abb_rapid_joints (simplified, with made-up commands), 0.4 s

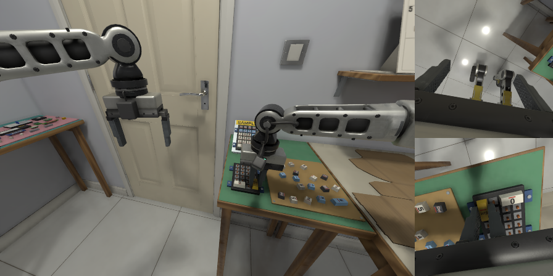R joints 107 38 -107 101 -78 81 -106, 444 -152 27, 0 0 -100, 24 97 0, 15. L joints 121 37 -101 92 115 -97 54, 447 164 172, 0 0 -100, 0 -100 0, 110. Torso joints 261. Base. Camera 131 0 355, 88 0 -48, 0 -100 0
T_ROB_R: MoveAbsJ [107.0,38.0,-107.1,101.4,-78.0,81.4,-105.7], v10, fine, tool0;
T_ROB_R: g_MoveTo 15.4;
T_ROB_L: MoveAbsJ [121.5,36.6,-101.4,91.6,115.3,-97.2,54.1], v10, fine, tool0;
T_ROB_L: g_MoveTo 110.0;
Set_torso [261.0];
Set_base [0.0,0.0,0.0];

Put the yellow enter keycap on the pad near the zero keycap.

T_ROB_R: g_MoveTo 30.4;
Set_base [0.1,0.1,0.0];
